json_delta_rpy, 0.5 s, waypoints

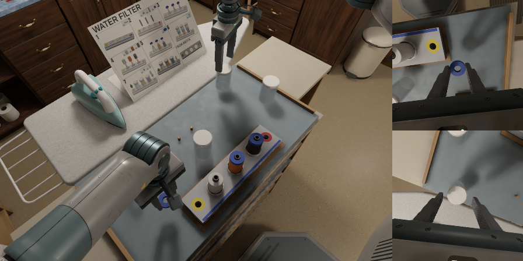R 738 -260 141, 0 0 -100, -24 97 0, 76. L 525 214 90, 1 0 -100, 1 100 0, 40. Base. Camera 303 286 738, 41 -37 -83, -70 -71 -3

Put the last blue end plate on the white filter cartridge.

{"right": {"position": {"x": -0.1, "y": -0.6, "z": -0.1}}, "left": {"position": {"x": -55.1, "y": -110.0, "z": 66.0}, "rotation": {"roll": 0.0, "pitch": 0.3, "yaw": -0.1}, "grip": 0.26}, "base": {"forward": 0.1, "left": -0.1, "turn_left": 0.0}}
